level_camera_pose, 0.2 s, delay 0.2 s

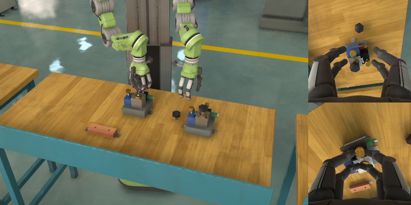R -82 877 1383, 0 100 0, 77 0 -64, 17, tips 18 -16 145, 18 18 146, -18 5 141, -18 -5 141. L 146 816 1249, 0 100 0, 54 0 84, 64, tips 19 40 147, 18 -40 147, -18 -40 147, -18 40 147. Base. Camera 991, -1 57 82, 100 2 0
R480719596500600500577500436017t500500500i500500500m500500500r500500500 L537704562500600500554500584064t500500500i500500500m500500500r500500500 B500500500

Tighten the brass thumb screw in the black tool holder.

R478719599501600500498500400002t500532482i500455470m500469479r500531479 Lm500499500
